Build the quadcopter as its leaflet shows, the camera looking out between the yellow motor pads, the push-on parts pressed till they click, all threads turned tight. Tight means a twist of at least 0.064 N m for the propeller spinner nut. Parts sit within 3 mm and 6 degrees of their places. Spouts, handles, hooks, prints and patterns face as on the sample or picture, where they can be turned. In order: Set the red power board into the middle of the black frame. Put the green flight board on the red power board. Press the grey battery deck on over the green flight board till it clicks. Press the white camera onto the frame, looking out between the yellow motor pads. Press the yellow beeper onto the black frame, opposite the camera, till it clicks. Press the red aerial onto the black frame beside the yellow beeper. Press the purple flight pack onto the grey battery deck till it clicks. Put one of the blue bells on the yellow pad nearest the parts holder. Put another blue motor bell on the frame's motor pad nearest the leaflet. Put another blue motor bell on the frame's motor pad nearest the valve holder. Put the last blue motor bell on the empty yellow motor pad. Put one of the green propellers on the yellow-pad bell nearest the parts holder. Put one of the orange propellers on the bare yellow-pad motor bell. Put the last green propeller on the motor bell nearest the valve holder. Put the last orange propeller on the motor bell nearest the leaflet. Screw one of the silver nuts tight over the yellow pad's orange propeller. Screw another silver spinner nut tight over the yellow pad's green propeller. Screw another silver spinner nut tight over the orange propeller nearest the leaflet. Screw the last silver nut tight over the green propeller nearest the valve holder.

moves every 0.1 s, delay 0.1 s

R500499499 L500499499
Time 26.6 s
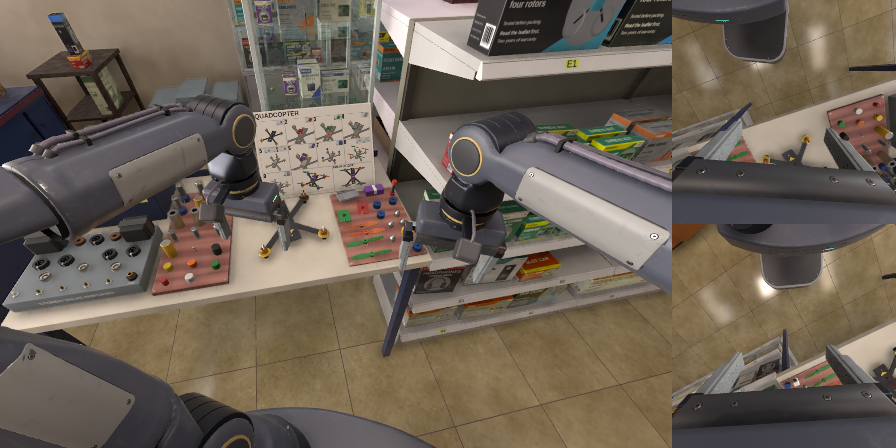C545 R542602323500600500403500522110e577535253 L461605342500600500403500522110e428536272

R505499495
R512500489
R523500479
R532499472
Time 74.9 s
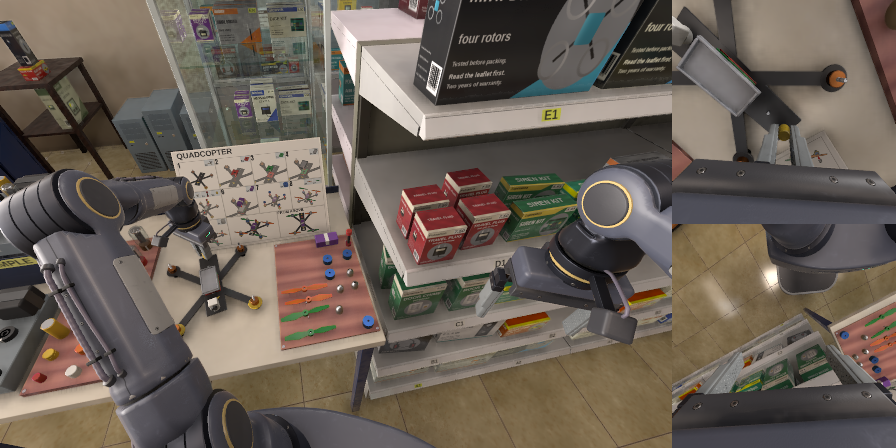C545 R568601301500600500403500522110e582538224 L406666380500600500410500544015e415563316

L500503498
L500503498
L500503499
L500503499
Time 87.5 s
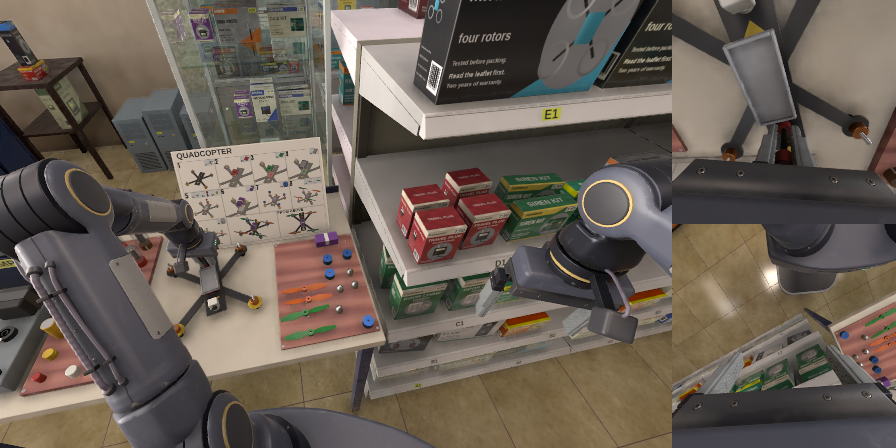C545 R568601301500600500403500522110e582538225 L408668375498598517400499494017e419555311

L501514499500500499500
hold
hold
L500507499
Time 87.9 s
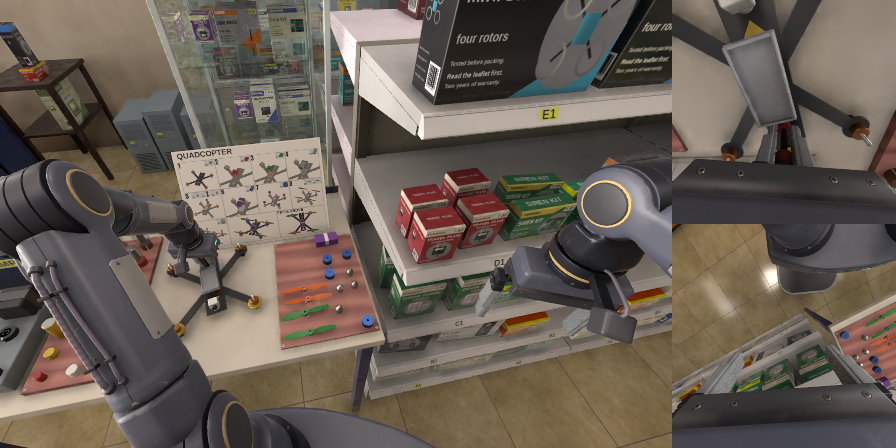C545 R568602302500600500403500522110e582538225 L408669376499598518400500493017e419556311

L500501499500500500510
L501499499
L501499499500500500500
hold
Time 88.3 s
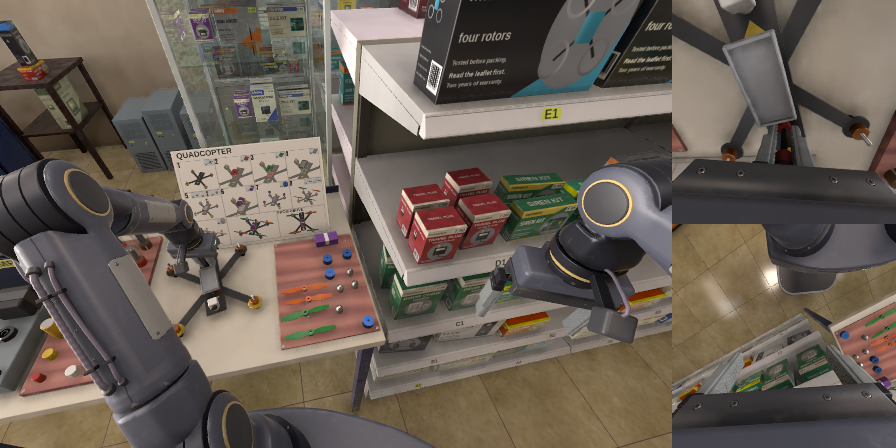C545 R568601301500600500403500522110e582538224 L409668375499598517400500493017e419555310

hold
hold
hold
hold
hold
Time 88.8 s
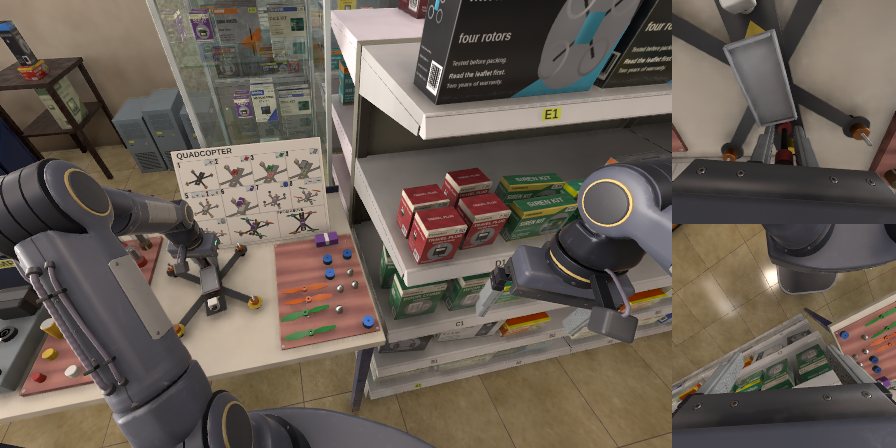C545 R568601301500600500403500522110e582538224 L409668375499598517400500493027e419555310

hold
L500487499
L500475499
L500463500
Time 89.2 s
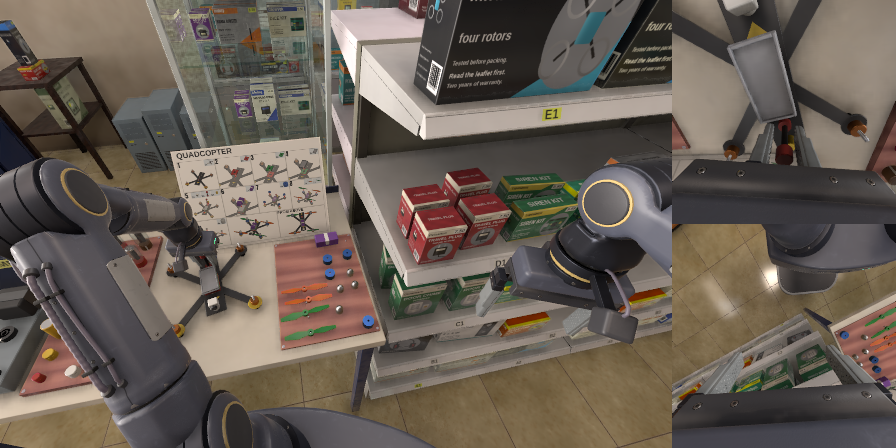C545 R568601301500600500403500522110e582538224 L409664375499598517400500493027e420553307

L502458500500501500519
L511460503499507500500
L523469506498514500500
L537480511497520500500
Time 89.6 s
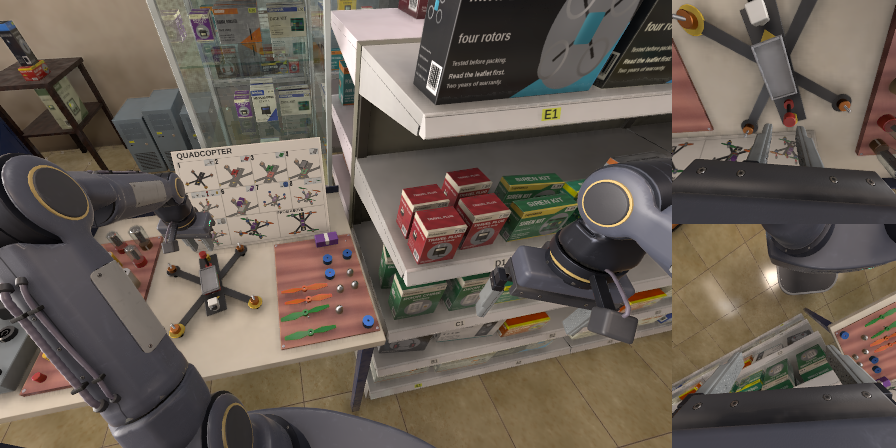C545 R568601301500600500403500522110e582538224 L415647377501599516400500507046e422548302

L548489514497523501500
L556498516497525501500
L559503517497525501500e509511524
L560506518497525501500
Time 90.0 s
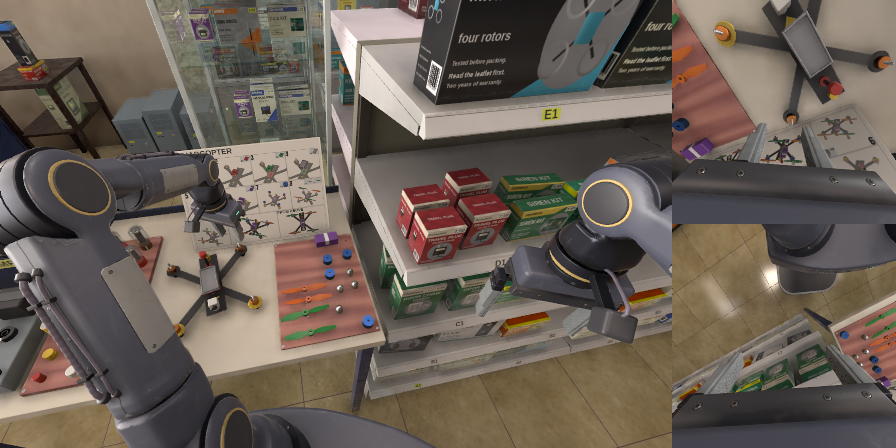C545 R568601301500600500403500522110e582538224 L436646384504599510408500538046e426550309

L560508518498525501500
L559509518498525501500
L560508518498526502500
L560509519498526502500
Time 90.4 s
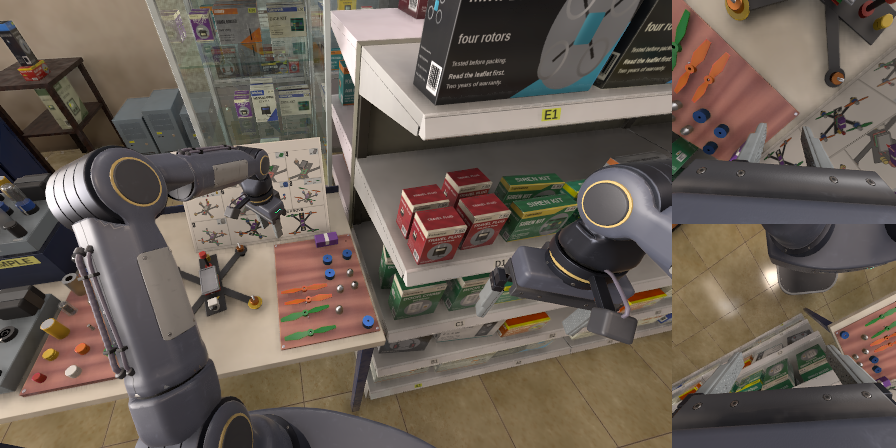C545 R568601301500600500403500522110e582538224 L461650392505600505428500569046e435558322

L560511518498526502500
L554515517499525502500
L549519515499524503500
L537522511499521503500
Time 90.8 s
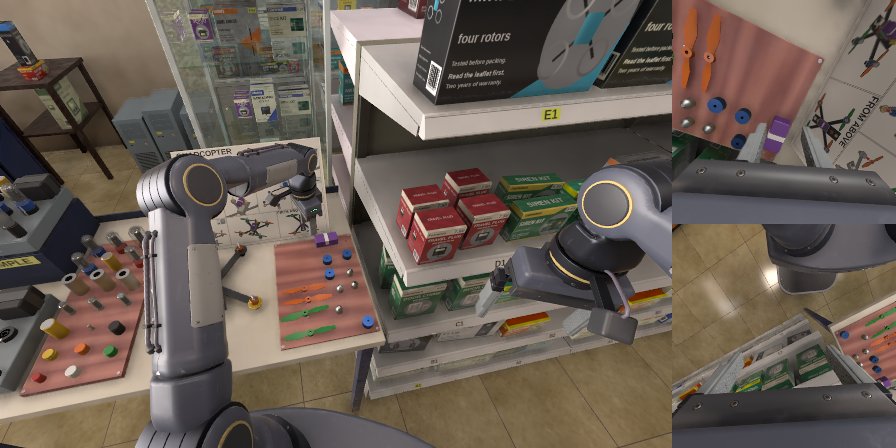C545 R568601301500600500403500522110e582538224 L484656399502600501458500591046e448570334

L526522507500517502500
L512518504501511501500
L505512502500507500500
L501506500
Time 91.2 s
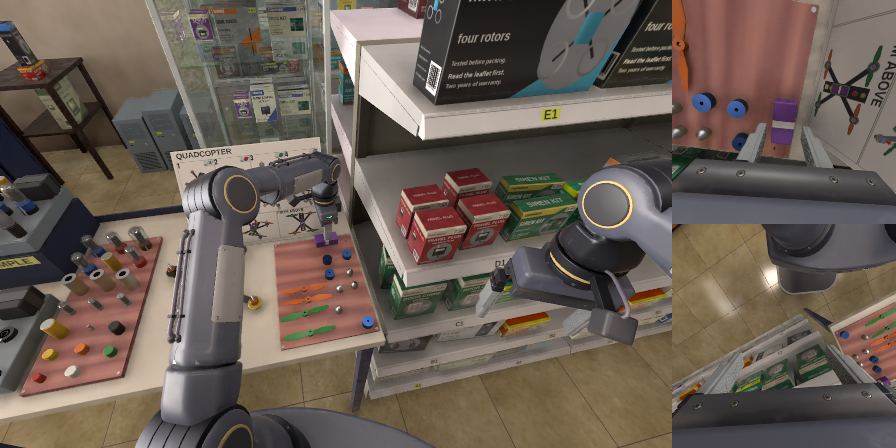C545 R568601301500600500403500522110e582538224 L491665402500600500476500597046e454577339

hold
hold
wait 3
L498499499
hold
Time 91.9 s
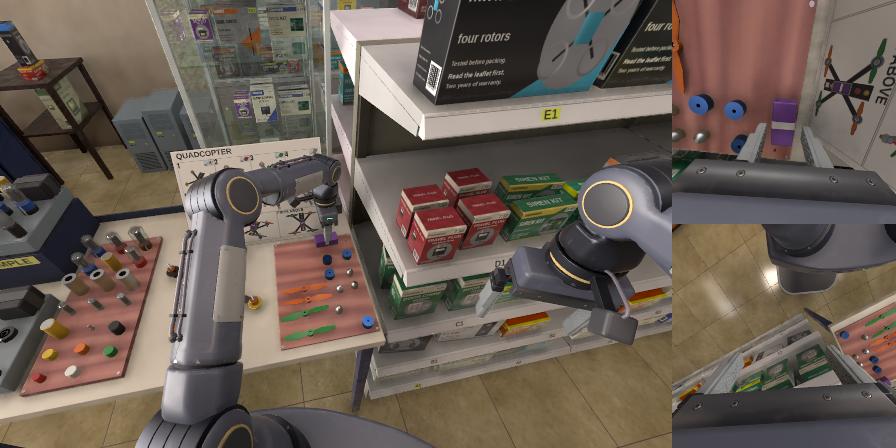C545 R568601301500600500403500522110e582538224 L491665402500600500476500597046e454577339

hold
hold
L500506499
L500513498
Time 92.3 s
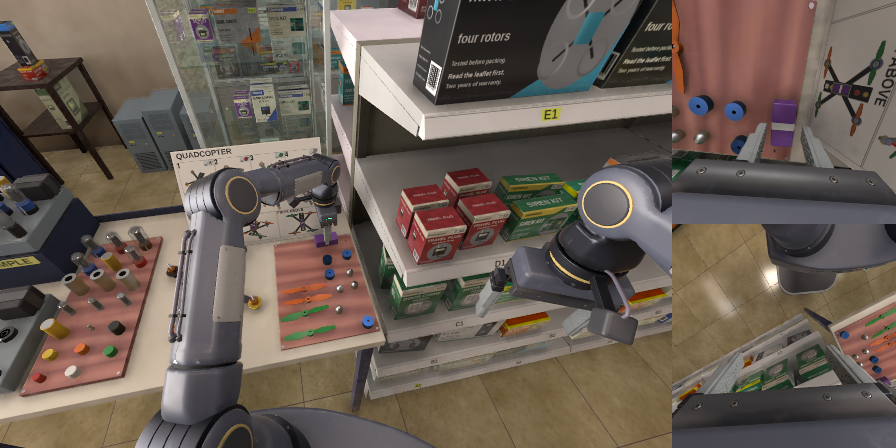C545 R568601301500600500403500522110e582538224 L491665402500600500476500597046e454578339

L500515498
L500512499
L499509499
L499506499
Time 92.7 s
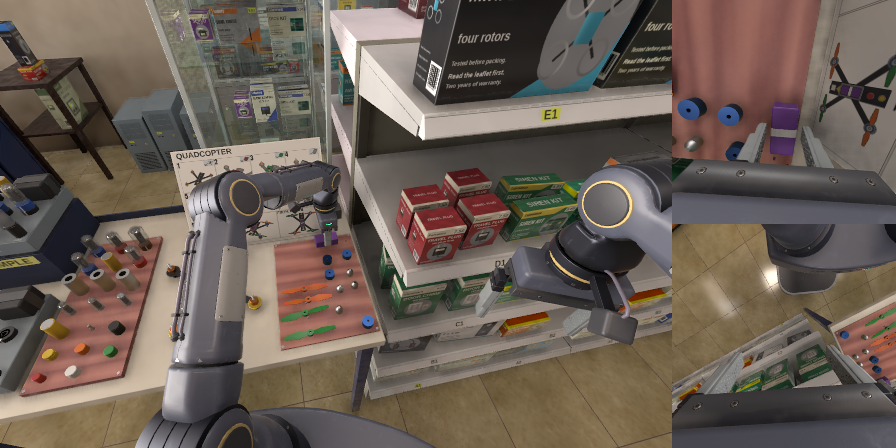C545 R568601301500600500403500522110e582538224 L491671401500600500476500597046e454580340

hold
hold
L500499499501500500460
L500499499501500500460
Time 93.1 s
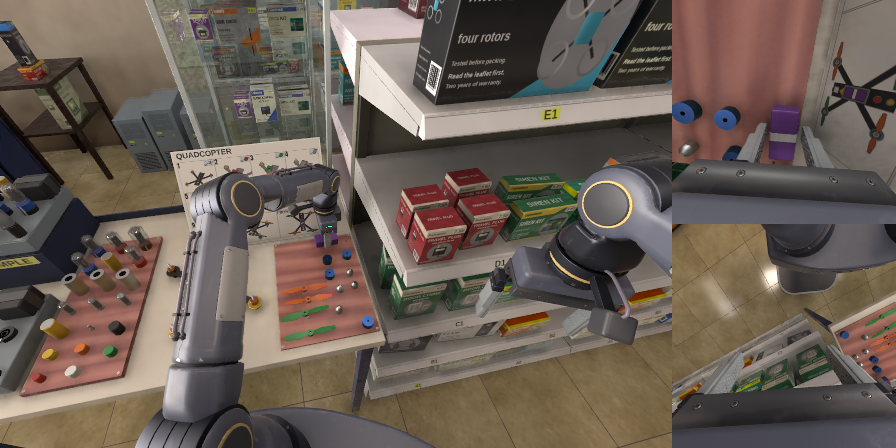C545 R568601301500600500403500522110e582538224 L491672401500600500476500597046e454580340

L500499499500500500460
L500499499500500500463
hold
hold
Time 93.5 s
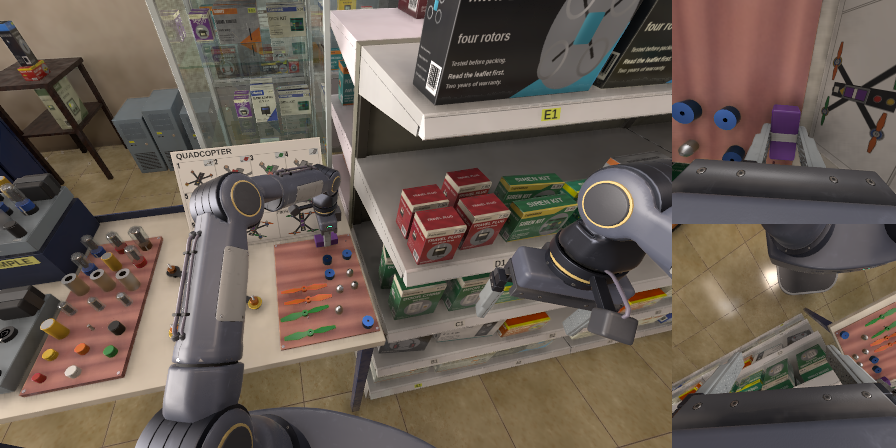C545 R568601301500600500403500522110e582538224 L491672401500600500476500597033e454580340

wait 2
L497490497
L492480494500497500500
L478475488500487500500
L465477480500477500500
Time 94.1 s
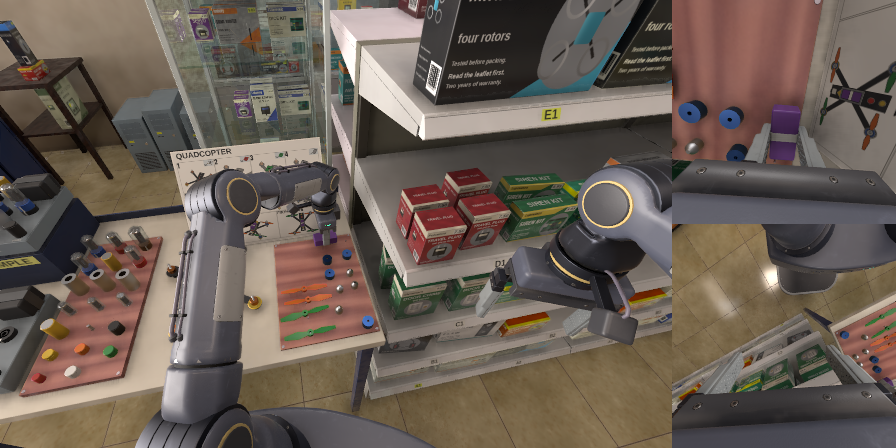C546 R568601301500600500403500522110e582538224 L489667400500600500473500596033e451574337

L457481475500470500500
L455485474499468500500
L452487473499466500500
L452489473500466500500
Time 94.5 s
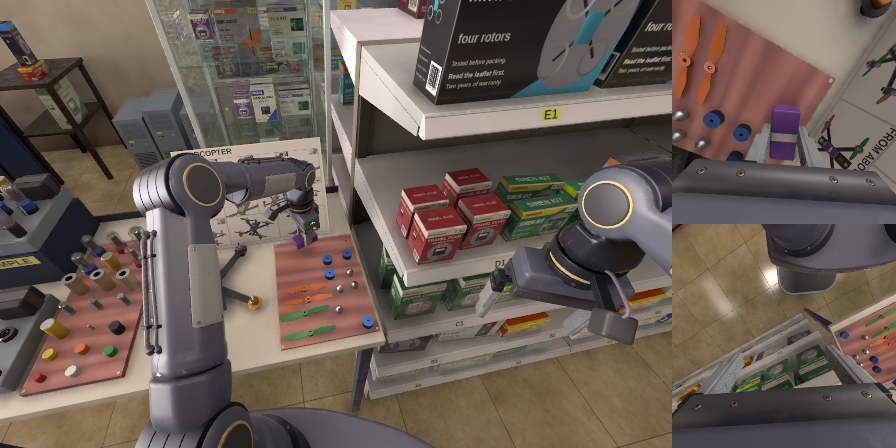C545 R568601301500600500403500522110e582538224 L468659388500600500430500571033e441561326

L453490473500466500500
L454490473500467500500
L453489472500466500500
L454490472500466500500
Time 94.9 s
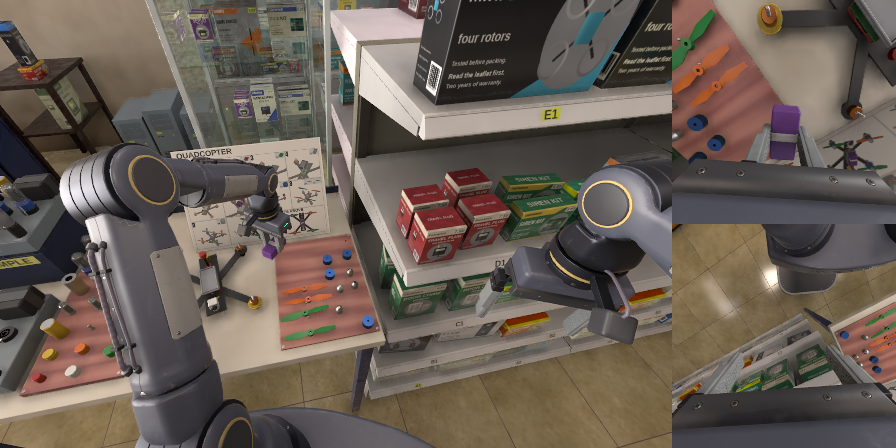C545 R568601301500600500403500522110e582538224 L451656379500600501406500535033e433552314

L453491473500466500500
L452491473499467500500
L453493473499470500500
L454496473500473500500
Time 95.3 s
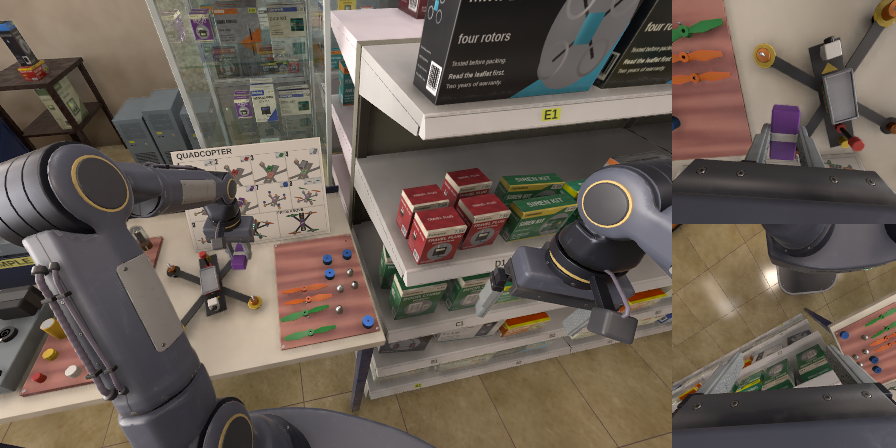C545 R568601301500600500403500522110e582538224 L431653368500600500401500486033e428546304

L461501477500480500500
L469506481500486500500
L482510489500493501500
L494510495
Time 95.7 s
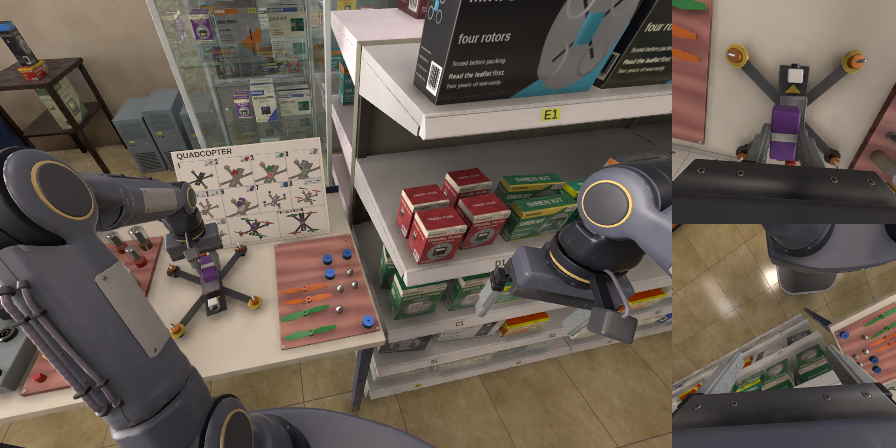C545 R568601301500600500403500522110e583538224 L416655359500600500408500460033e426545300

L499506499
L500501499500500500500
hold
hold
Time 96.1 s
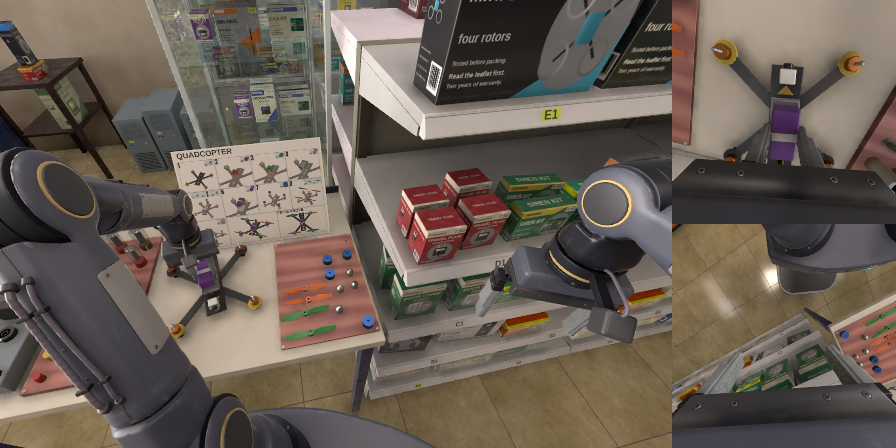C545 R568601301500600500403500522110e582538224 L415657358500600500409500460033e425546301

hold
hold
L501499500
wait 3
L500500498497500503500
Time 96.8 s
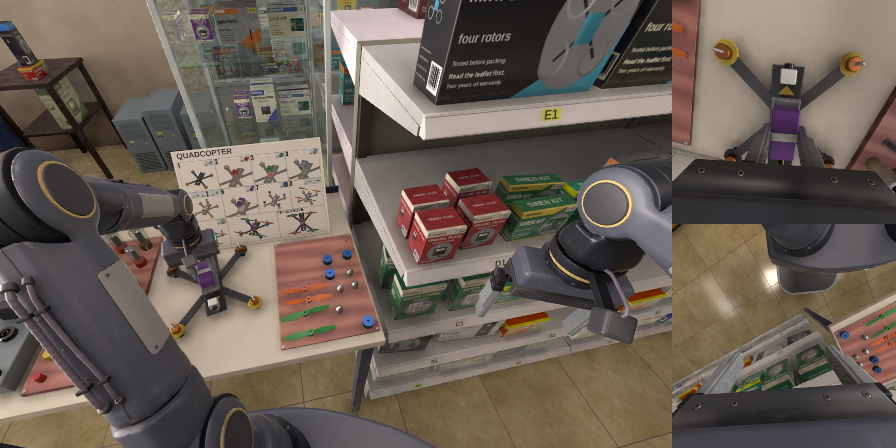C545 R568601301500600500403500522110e582538224 L415657359500600500408500460033e425546301

L500502498494500505500
L501504498495500504500
L501505499
L501503501
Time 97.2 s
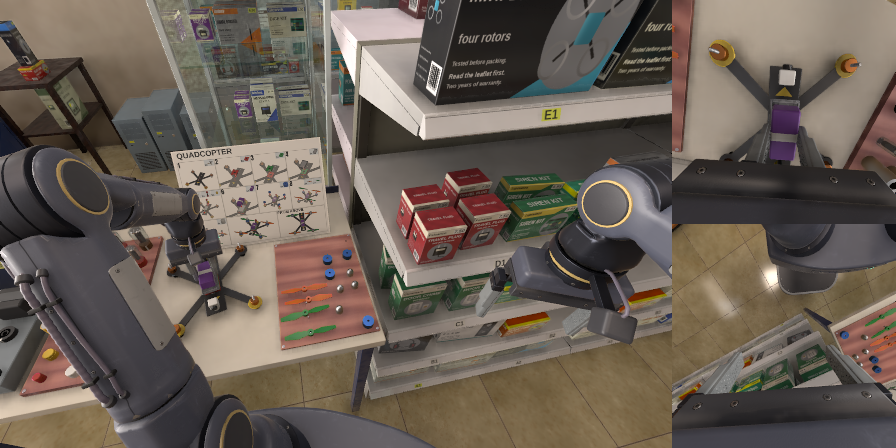C545 R568601301500600500403500522110e582538224 L415658358495600494409493460033e427547304

L502501502
L501500502504500497500
L501501500506500495500
L500500499505500496500
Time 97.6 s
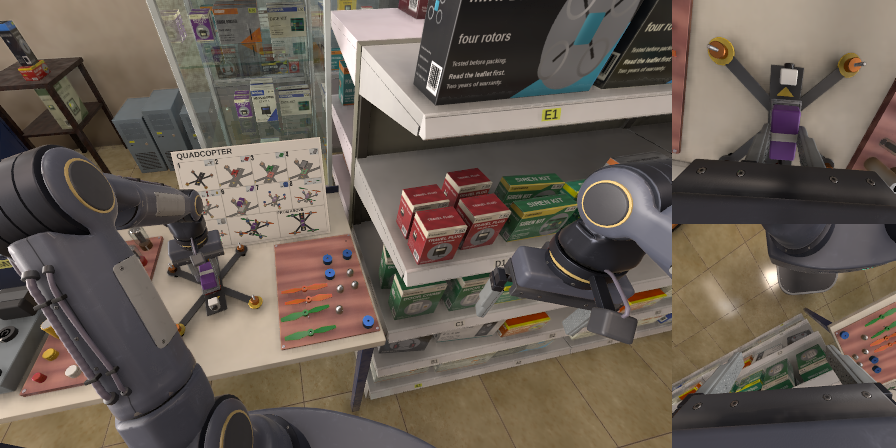C545 R568601301500600500403500522110e582538224 L416659359498600497409497459033e426547303

hold
hold
L500499499
hold
hold
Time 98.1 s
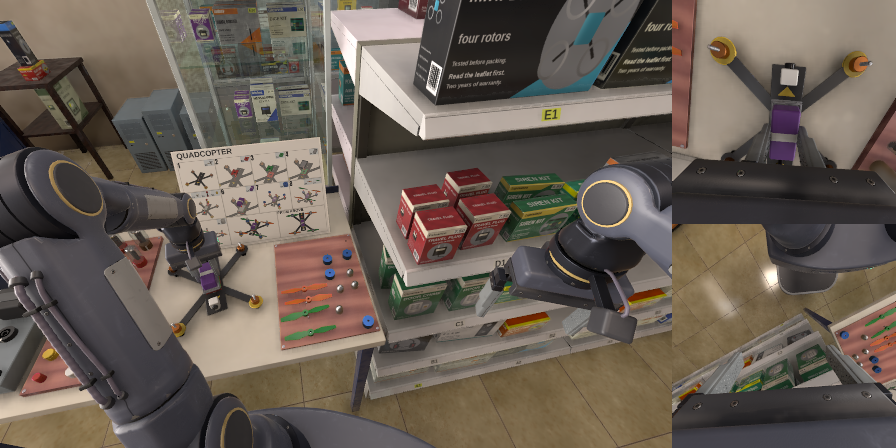C545 R568601301500600500403500522110e582538224 L416660359500600500409500459033e425547303

L500503499
L500508499
L500511499
L500513499
L500513499
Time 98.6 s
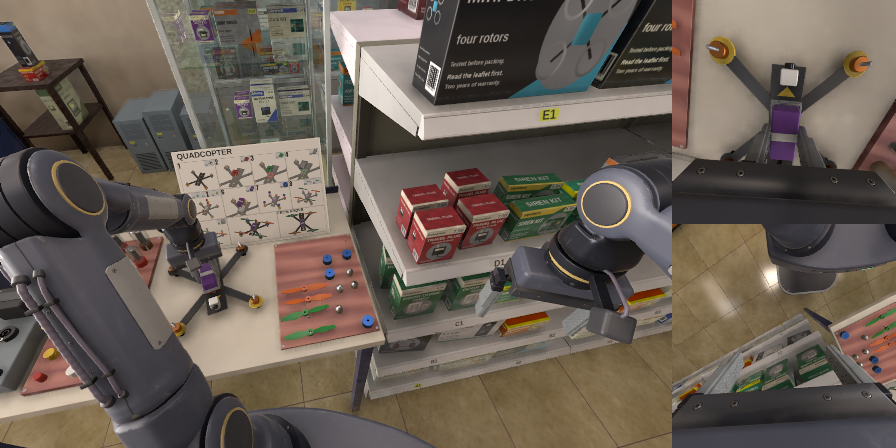C545 R568602301500600500403500522110e582538225 L415660360500600500409500459033e425548304

hold
hold
L500506499
L500501499500500500510
L500499499
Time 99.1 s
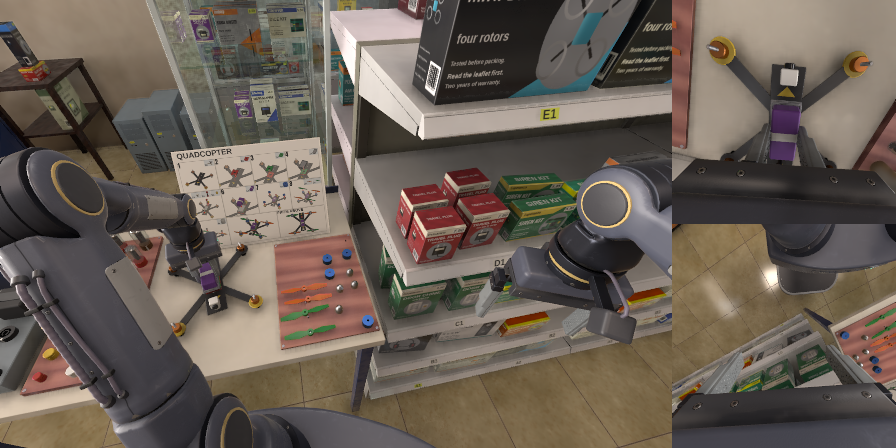C545 R568602301500600500403500522110e582538225 L416660359500600500409500459033e425547303

hold
hold
hold
hold
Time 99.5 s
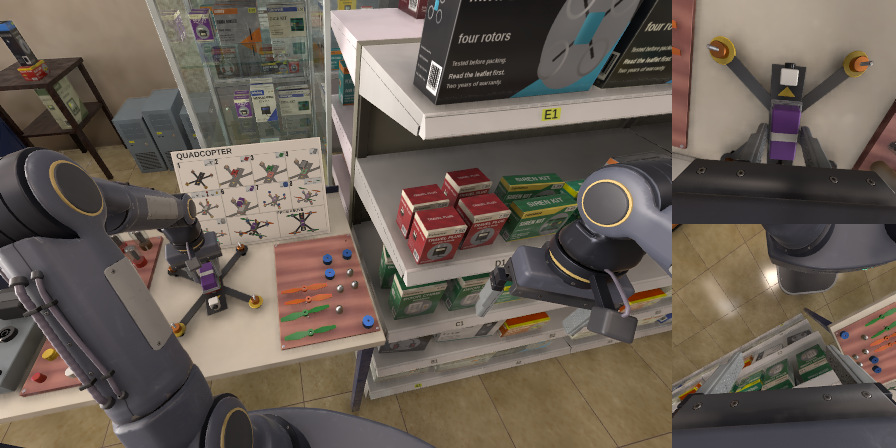C545 R568601301500600500403500522110e582538224 L416660359500600500409500459043e425547303

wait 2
L501489499
L505478500500501500497
L515475501500506500500
L526480502500511500500
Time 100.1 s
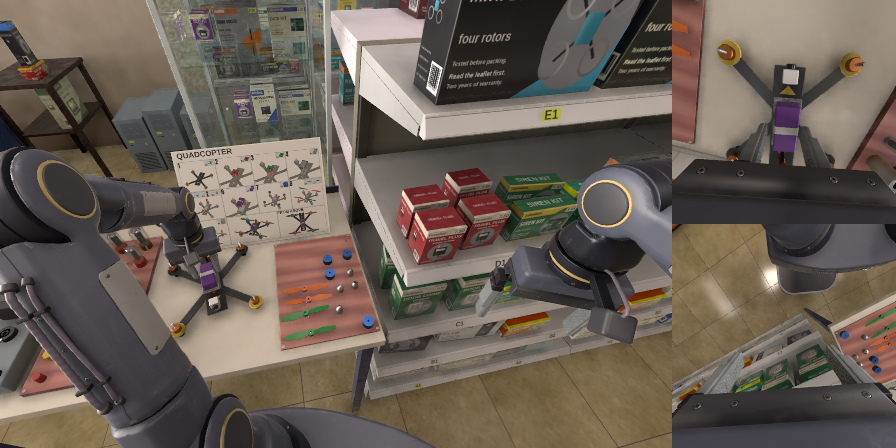C545 R568601301500600500403500522110e582538224 L418653360500600500407500462042e426545300

L541488504500514500500
L553495506500515500500e507499505
L560503507500516500500
L563508507500516500500
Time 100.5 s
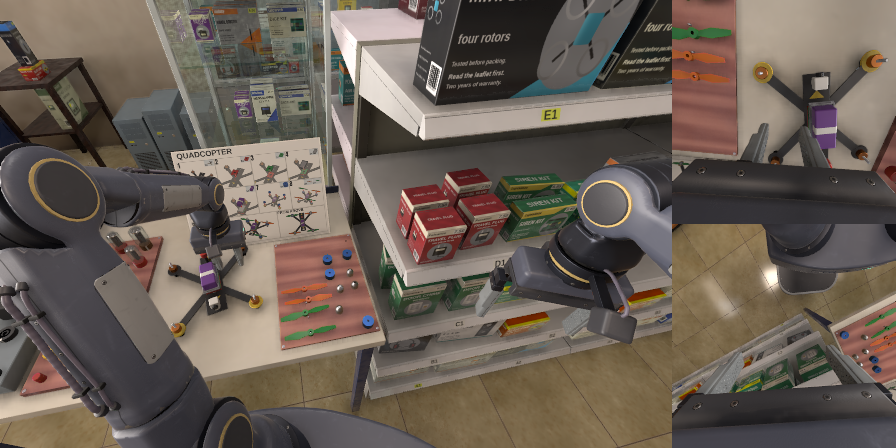C545 R568602301500600500403500522110e582538225 L439651362500600500401500483040e430544301

L564510507500516499500
L565510507500516499500
L563511508500516500500
L564513507500516500500
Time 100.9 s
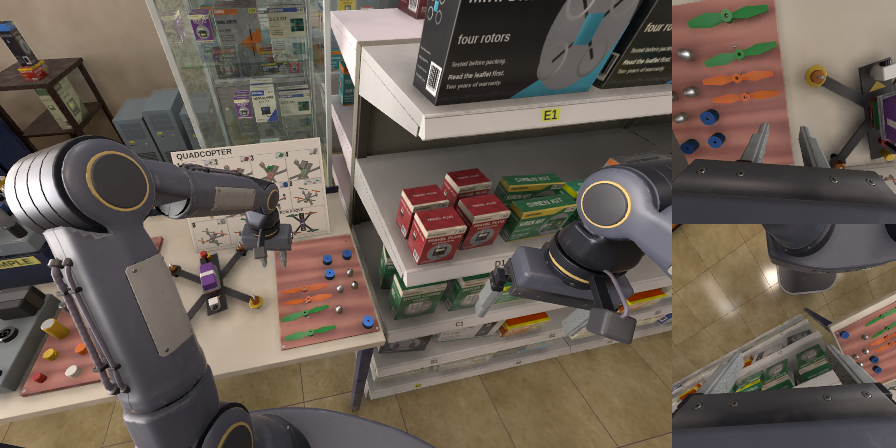C545 R568602301500600500403500522110e582538224 L466656366500600500400500507040e439548311

L562514507500516499500
L555515506501515499500
L544516505501513500500
L533516504500510500500
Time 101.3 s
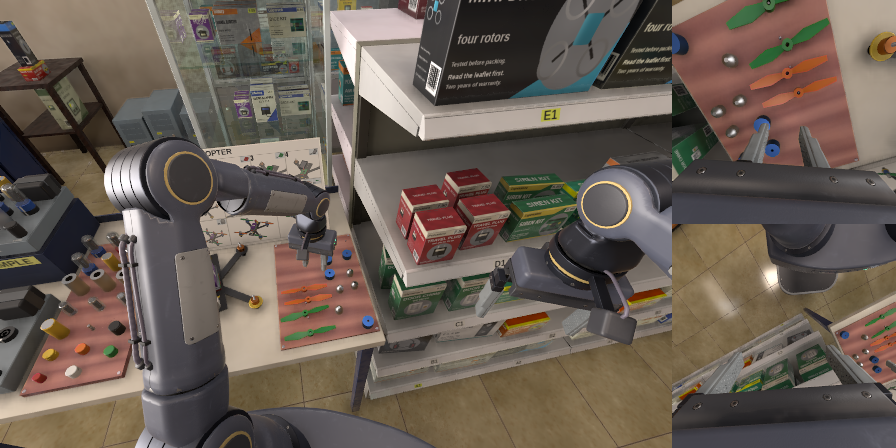C545 R568602301500600500403500522110e582538224 L489663369500600500404500528040e451554321

L520515502500507499500
L509512500500505499500
L502506499
hold
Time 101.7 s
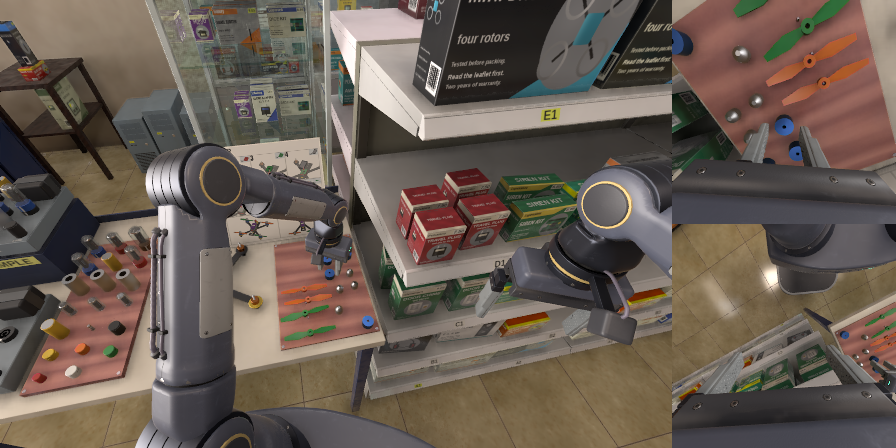C545 R568602301500600500403500522110e582538224 L495668370500600500407500536040e455558325

L500499500501500500500
hold
L499500499
L499507499
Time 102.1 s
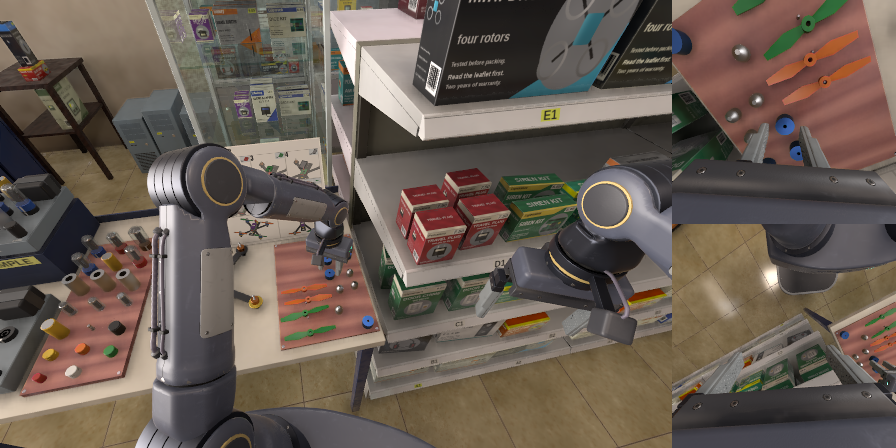C545 R568602301500600500403500522110e582538224 L495668370500600500407500536040e455558325

L499513499
L499513499
L499509500
L499505499
